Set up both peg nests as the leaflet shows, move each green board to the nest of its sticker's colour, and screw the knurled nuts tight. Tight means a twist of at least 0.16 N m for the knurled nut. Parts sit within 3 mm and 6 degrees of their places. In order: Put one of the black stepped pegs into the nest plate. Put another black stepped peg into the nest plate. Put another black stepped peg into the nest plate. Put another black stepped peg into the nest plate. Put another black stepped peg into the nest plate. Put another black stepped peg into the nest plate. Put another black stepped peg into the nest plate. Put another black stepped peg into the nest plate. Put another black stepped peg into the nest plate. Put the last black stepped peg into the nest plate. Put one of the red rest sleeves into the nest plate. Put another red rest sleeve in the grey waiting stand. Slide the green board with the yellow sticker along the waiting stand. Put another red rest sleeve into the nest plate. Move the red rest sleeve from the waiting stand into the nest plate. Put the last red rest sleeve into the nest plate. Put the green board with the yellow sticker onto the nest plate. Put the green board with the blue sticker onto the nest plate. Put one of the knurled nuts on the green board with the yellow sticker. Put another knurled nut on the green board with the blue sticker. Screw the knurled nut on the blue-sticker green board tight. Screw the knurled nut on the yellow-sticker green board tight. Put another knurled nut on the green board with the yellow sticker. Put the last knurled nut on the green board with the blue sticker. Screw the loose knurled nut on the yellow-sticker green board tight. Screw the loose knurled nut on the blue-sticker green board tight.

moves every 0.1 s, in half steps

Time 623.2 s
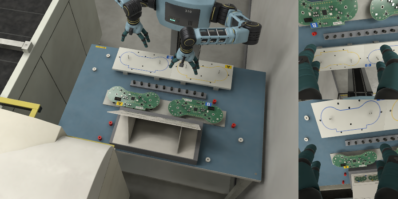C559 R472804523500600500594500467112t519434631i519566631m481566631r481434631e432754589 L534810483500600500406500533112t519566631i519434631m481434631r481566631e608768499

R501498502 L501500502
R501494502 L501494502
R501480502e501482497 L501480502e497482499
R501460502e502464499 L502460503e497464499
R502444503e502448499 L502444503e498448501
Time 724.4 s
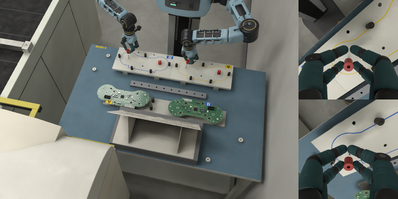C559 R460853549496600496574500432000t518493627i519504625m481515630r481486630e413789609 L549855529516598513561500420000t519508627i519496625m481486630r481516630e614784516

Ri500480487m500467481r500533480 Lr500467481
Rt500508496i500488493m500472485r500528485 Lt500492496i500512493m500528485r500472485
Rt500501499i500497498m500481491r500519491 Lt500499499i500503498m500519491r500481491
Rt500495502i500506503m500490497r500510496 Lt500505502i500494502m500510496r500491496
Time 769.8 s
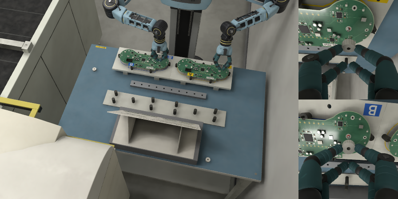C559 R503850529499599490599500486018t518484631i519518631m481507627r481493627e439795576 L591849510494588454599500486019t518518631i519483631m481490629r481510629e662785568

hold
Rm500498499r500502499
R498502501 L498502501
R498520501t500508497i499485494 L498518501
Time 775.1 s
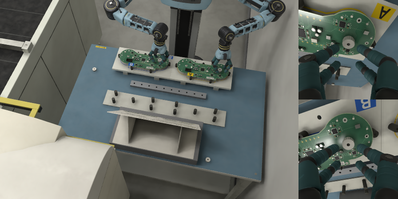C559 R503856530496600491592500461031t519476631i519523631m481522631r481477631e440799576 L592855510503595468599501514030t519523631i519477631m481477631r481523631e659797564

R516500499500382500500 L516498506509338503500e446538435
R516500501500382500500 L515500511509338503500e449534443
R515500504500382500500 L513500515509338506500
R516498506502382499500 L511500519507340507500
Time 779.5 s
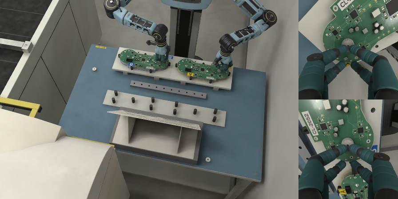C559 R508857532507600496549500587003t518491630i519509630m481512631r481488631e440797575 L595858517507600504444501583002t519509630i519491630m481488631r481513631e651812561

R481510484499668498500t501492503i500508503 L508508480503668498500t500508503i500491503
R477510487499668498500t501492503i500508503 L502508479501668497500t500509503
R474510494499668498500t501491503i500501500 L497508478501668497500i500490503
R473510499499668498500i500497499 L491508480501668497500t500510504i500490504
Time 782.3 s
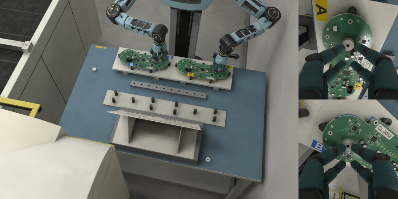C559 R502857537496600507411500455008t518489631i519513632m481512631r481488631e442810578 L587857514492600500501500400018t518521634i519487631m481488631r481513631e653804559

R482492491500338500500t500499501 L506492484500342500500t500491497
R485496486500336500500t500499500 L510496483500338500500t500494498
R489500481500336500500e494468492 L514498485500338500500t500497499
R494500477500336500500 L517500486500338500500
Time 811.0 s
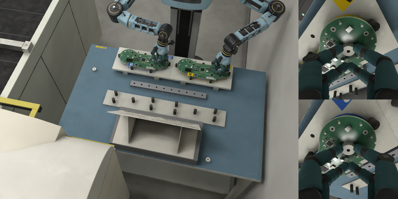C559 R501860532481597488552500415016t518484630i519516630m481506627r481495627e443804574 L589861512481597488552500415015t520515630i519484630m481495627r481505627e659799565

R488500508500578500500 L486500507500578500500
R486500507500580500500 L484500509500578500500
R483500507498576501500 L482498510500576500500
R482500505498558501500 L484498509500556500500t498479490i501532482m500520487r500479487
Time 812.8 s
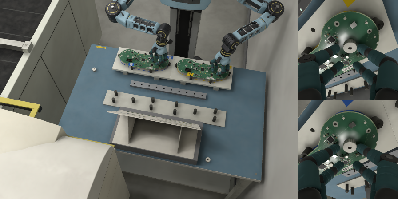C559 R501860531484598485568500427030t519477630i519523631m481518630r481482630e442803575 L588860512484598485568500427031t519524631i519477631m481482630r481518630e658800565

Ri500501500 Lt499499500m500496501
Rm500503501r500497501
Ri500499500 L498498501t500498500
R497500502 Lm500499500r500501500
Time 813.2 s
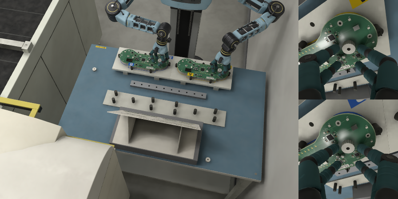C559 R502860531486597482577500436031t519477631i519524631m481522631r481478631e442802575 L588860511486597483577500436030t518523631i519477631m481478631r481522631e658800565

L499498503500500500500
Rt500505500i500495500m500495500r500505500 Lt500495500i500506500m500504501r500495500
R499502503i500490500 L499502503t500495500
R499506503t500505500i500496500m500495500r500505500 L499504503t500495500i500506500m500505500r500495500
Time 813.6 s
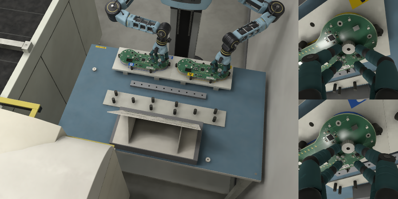C559 R502860531486597482577500436021t519481631i519518631m481519631r481481631e441802575 L589860511486597483577500436022t518519631i519481632m481481632r481518631e658800565

Rt500505500i500501500m500495500r500505500 L499504503t500499500i500506500m500506500r500495500
Rt499500500m500495500r500505500 L499502503t500495498i500508497m500507497r500494498
Rt500508497i500485495m500488496r500512496 Lt500486495i500521491m500519492r500481492
Rt500516493i500471487m500477488r500523488 Lt500477489i500532482m500529483r500471483
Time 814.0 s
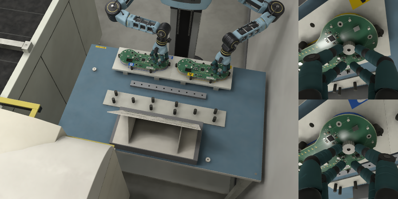C559 R502860531486597482577500436019t519483631i519518631m481510629r481490629e442803575 L589860511486597483577500436018t518518631i519484631m481493627r481507627e658800565

Rt500523489i500463479m500470481r500530481 Lt500475488i500534479m500527483r500473483
R498500501500504500500m500478485r500522485 L499500503500502500500i500535479
R495500503500524500500t500523489i500464479m500478486r500522486 L497500502500522500500m500522486r500478486
R493500505500546500500 L493500505500546500500
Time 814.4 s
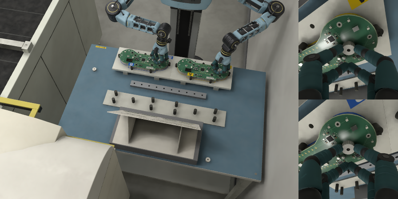C559 R502860531485597483573500432017t518484630i519517630m481505627r481495627e442803575 L589860511485598484573500432017t519517630i519484631m481495626r481505627e659800565

R490500507500564500500i500464480 L492500506498564501500
R490500507500574500500 L491500508498574501500
R488500508501578502500e515506490 L491500511498576501500
R487500509501580502500e516510491 L491500511500578500500
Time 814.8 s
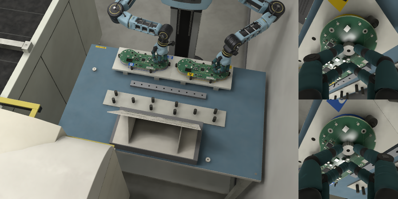C559 R502860533480598491543500410016t518484630i519516630m481505627r481495627e444805574 L588860513479597491543501410016t519517630i519485631m481495626r481505627e659800565

R484500509501580502500e513510494 L488500511500580500500
R481500508498576501500 L485500510499576498500
R482500505498556501500 L484498509498556501500
R481500504 L483498507498534501500
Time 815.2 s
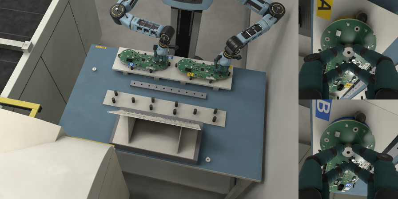C559 R502860534478598498509500400012t519486630i519514630m481505627r481495627e446807573 L589861514478598499509501400012t520515629i519486630m481495626r481505627e658801564

L483498504
Ri500468481m500479487r500521487
hold
Rt500520490i500469482m500480487r500520487
Rt500515493i500476488m500484491r500516491 Lt499484493i501526486m500517490r500483490
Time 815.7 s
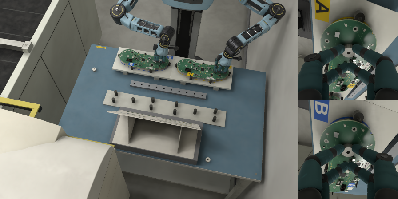C559 R502860534478598499505500400012t519486630i519514630m481505627r481495627e446807574 L589861514478598500505501400012t520514629i519486630m481495626r481505627e657801563

R480500502t500505498i500491497m500495497r500505497 Lt500495498i500509496m500506497r500494497
R484500501501496502500t500499500i500501500m500501500r500499500 Lt500501500i500499500m500499500r500501500
R488498496500456500500t500497500i500502499m500503500r500497500 Lt499503500i500497500m500497500r500503500
R492496491500410500500t499496500i500503499m500504500r500496500 Lt499504500i500496500m500495500r500505500
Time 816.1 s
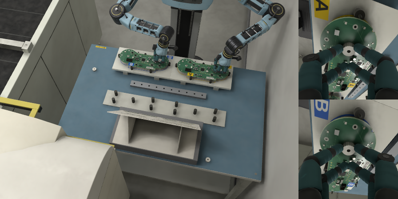C559 R501860534478598499506500400018t519484630i519518631m481507627r481493627e446807574 L588861514478598500504500400017t521517629i519484631m481493627r481507627e657801563

R498496487498372501500t499494500i500504499m500510502r500489502 Lt499505501i500495500m500489502r500510502
R508496487498362501500t499493501i500503500m500512503r500488503e477470509 Lt499506501i500495500m500488503r500512503
R513496491498394501500t500497501i500503500m500511503r500489503 Lt499503501i500497500m500490503r500510503
R511496498i500501501m500507502r500493502 Lm500493502r500507502
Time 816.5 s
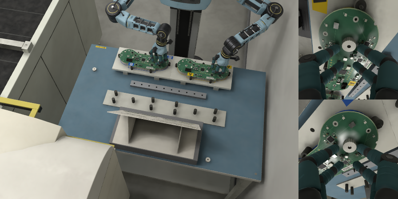C559 R501860531484597485569500427030t518476631i519523630m481518630r481482630e442803575 L586860514477597500504500400030t519524631i519478631m481482629r481518630e657801563

R502498499500474500500m500504501
Ri500499500 Lm500497501r500503501
Ri500499500
Rm500501500r500499500 Lt499499501
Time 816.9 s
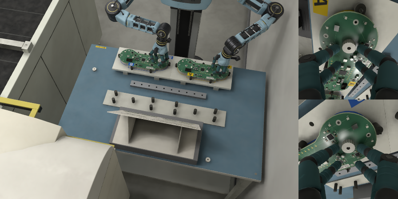C559 R502860531486597483577500436030t518477631i519523631m481522631r481478631e442802575 L586860514477597499504500400029t519523631i519478631m481478631r481522631e657801564

Rt500505500i500494500m500496500r500504500
R499502503t500510500i500495500
R499504503t500505500i500495500
Rt500499500i500495500m500496500r500504500
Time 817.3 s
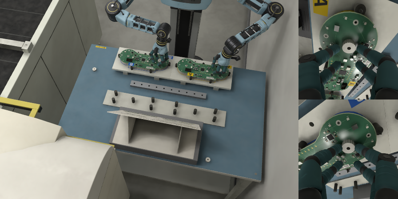C559 R502860531486597483577500436021t518482631i519519631m481519631r481481631e442802575 L587860514477597499504500400029t518523631i519478631m481477631r481523631e657801564

Ri500499500r500504501
Rm500496501
R499502503t500505499i500493498m500496499r500505499
Rt500514495i500479492m500483493r500517492
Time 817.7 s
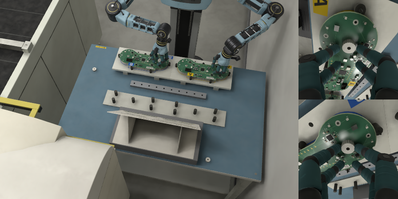C559 R502860531486598483577500436021t518481631i519518631m481514631r481486631e442802575 L586860514477597499504500400028t518522631i519478631m481477631r481523631e657801564

R498500504500502500500t500522490i500467483m500472484r500528483 Lt501501499
R496500505500522500500t500523488i500465479m500473482r500527482
R493500507500544500500t500524488i500464478m500477485r500522485
R491500508498564501500t500523489i500464479m500478486r500522486
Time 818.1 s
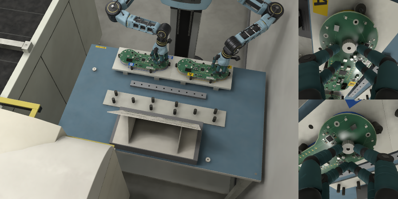C559 R501860531485598484571500429017t518484630i519517631m481505627r481495627e442803575 L586861514477597499504500400029t519523630i519478631m481477631r481523631e657801564

R490500510499574503500
R490500510501578502500 Lt500500501i500499501
R488500511501578502500
R492500513500578500500e514510493
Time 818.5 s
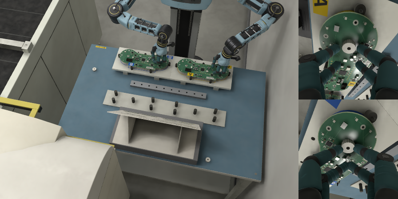C559 R500860532479597491538500407016t517484630i519516631m481505627r481495627e444806574 L586860514477597499504500400029t519523631i519477631m481477631r481523631e657801564

R496500515500574500500
R499500513500556500500
hold
Lt499501500
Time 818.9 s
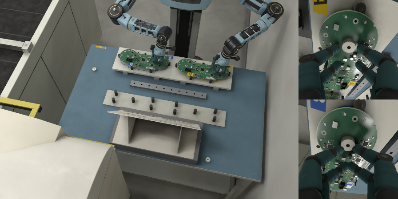C559 R498861533477597498506500400013t517485630i519514630m481505627r481495627e445807574 L586860514478597499504500400029t519523631i519477631m481477631r481523631e657801564

hold
Rt502520490i499467480
hold
R508498504t501516494i499474487m500483491r500516491 Lt500506500i500494499m500494500r500506500
Rt500505498i500491497m500494497r500506497 Lt500507500i500493499
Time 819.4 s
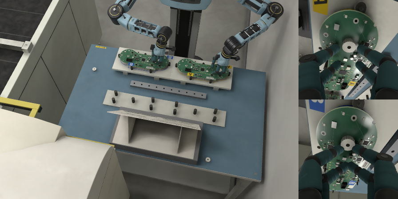C559 R498861534477597499503500400012t518485630i519514630m481505627r481495627e445807574 L586860514477597500504500400032t518524631i519476631m481476631r481524631e657801564

R508496504t500499500i500501500m500501500r500499500 Li500493499
R508496504t500497500i500503500m500503500r500497500 L501498502t501504500i500498500
Rt500496500i500504500m500505500r500495500 L501496502
R504494502t501487500i500511499m500516502r500484502
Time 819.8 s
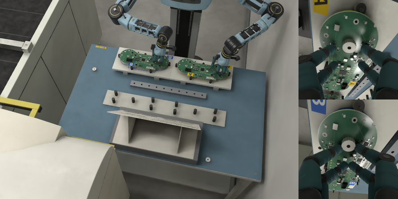C559 R499860534477597499503500400021t517482630i519519631m481509627r481492627e446807574 L586860514477597499504500400044t519531631i519471631m481472631r481528631e657801564

R501490502t501487500i500512499m500517503r500483503 Lt500499500
R498472504t501493501i500509500m500515503r500485503e498480494 L499496503t500498500
R495456506500498500500i500503501m500509502r500491502e490458492 L499494503
R481452515500492500500m500505501r500495501e474444501 L499486503
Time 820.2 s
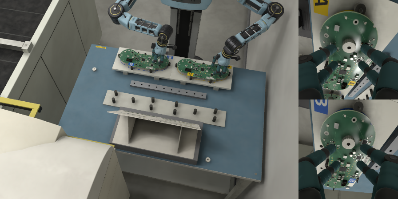C559 R499857534477597499504500400042t518471631i519530631m481525631r481475630e445804573 L586860514477597500504500400042t519530631i519471631m481472631r481528631e658801564

R468458527502486499500e460444516 L499476503
R442474550503474498500i500499500m500502500r500498500e436456544 L498464501t500499500
R420488567503464498500 L498456497500498500500
R400498584505456497500 L497460485499496503500
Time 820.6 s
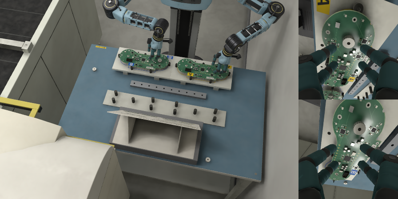C559 R494852538478598497513500401041t518472631i519529631m481528631r481472631e437797578 L587856514477597499504500400041t519529631i519471631m481472631r481528631e658800563

R389502593504450495500 L498468472499494506500e494492487
R386504598505448497500 L500480454498492508500e489502484
R384504599505446497500 L501492438497488509500e482510478
R384506599505446497500 L501500424496486512500e477518474
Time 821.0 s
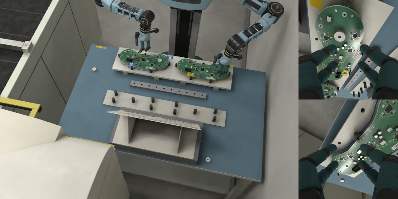C559 R475852554482598493542501409041t518472631i519529631m481529631r481472631e422793601 L586852508474596498508500400041t519528631i519471631m481472631r481528631e656799561

R388506594505450497500 L502502411496484515500e476518473
R417504569506462498500 L504502403495482518500e471520469
L505502405494482516500
L502504428495486513500
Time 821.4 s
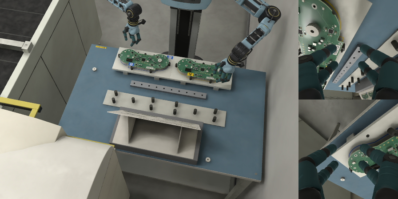C559 R461853566486599491561502421041t518472631i519529631m481529631r481472631e417789625 L586852493466594494517500401041t519528631i519471631m481472631r481528631e652802557

L502504457496490508500
hold
hold
hold
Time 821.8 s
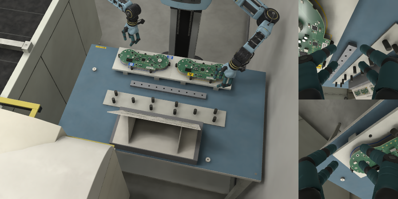C559 R460853566486599492562503422041t518472631i519529631m481529631r481472631e417789626 L586852488463592492521499402041t519528631i519471631m481472631r481528631e651804555

hold
hold
hold
hold
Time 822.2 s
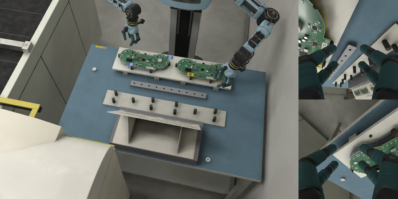C559 R460853566486599492562503422041t518472631i519529631m481529631r481472631e417789626 L586852488463592491521499402041t519528631i519471631m481472631r481528631e651804555

R501500502 L501498502
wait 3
R480500509500492500500 L502500492498498501500
R464502518501486497500 L501500480499496503500
R464502518 L501500466499494506500
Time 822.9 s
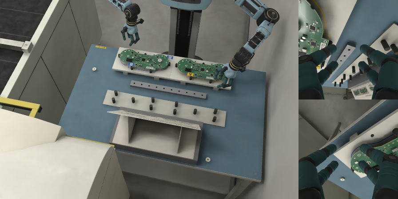C559 R458853567486599492564503423041t518472631i519529631m481529631r481472631e417788629 L587853486463592491522499402041t519528631i519471631m481472631r481528631e650804555

R476500514 L499500457498492508500
R490500507500496500500 L499500464
hold
L502500492
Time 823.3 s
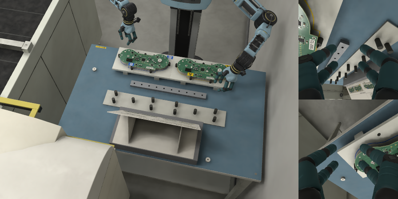C559 R455854568487599491567502426041t518472631i519529631m481529631r481472631e417787633 L586853480460591489525500403041t519528631i519471631m481472631r481528631e647805553

hold
hold
hold
hold
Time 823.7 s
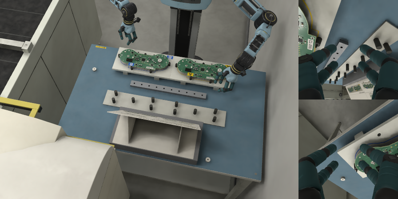C559 R455854568487599491567502426041t518472631i519529631m481529631r481472631e417787633 L586853480460591489525499403041t519528631i519471631m481472631r481528631e647805553

hold
R473500504500494500500 L500500483498496504500
R445500504500486500500 L500500458497490507500
R405500507502478499500 L501502427495484513500
R377502512502470499500 L500502405494482516500
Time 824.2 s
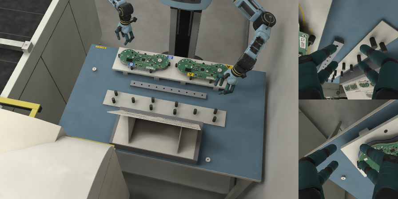C559 R449854568488599491571502430041t518472631i519529631m481529631r481472631e418786639 L587853475457589487529499404041t519528631i519471631m481472631r481528631e645806551

R361502520502464499500 L502502404494482516500
R358502537501458497500 L502502418496484515500
R375502569501454497500 L501502448
R398502599502452499500 L502500474496492505500
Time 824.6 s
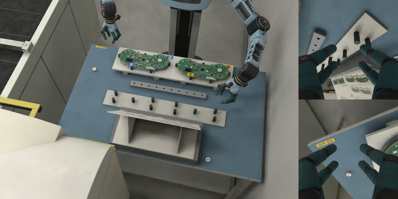C559 R428854573492599490584501446041t518472631i519529631m481529631r481472631e422782653 L586854461451585482536501407041t519528631i519471631m481472631r481529631e637808545

R432502627502452499500e568468613
R462500638502454499500e580468610
R481500627503460498500e580472598
R493502607503468498500
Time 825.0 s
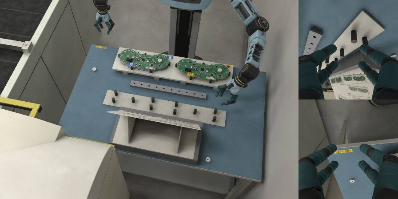C559 R419855593496599489595500469041t518472631i519529631m481529631r481472631e434776671 L587853460451585480538500408041t519528631i519471631m481472631r481528631e636808544

R497502570
R499500537502488499500
hold
hold
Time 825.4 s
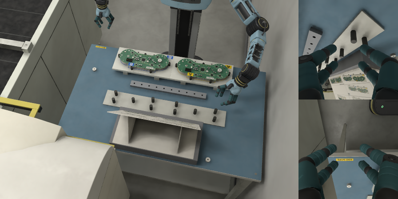C559 R419855601498599490598500478041t518472631i519529631m481529631r481472631e440774676 L587853460451585479538500408041t519528631i519471631m481472631r481528631e636808544

hold
hold
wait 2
B502500500
B509500500
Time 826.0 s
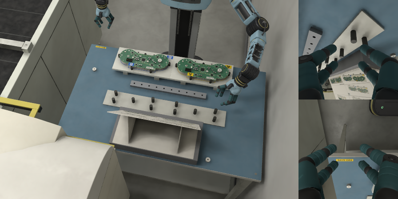C559 R418855601498599490598500478041t518472631i519529631m481529631r481472631e440774676 L586853460451585479538500408041t519528631i519471631m481472631r481528631e636808544

L500500500 B519500500
B529500500
B538500500
B546501500
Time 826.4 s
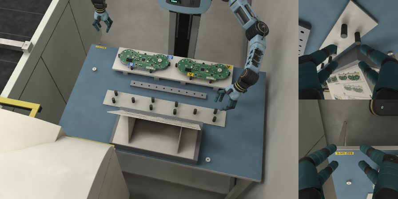C559 R416855591498599490598500478041t518472631i519529631m481529631r481472631e437774665 L584853449451585479538499408041t519528631i519471631m481472631r481528631e633808533

B552501500
B556501500
B559500501
B560501501
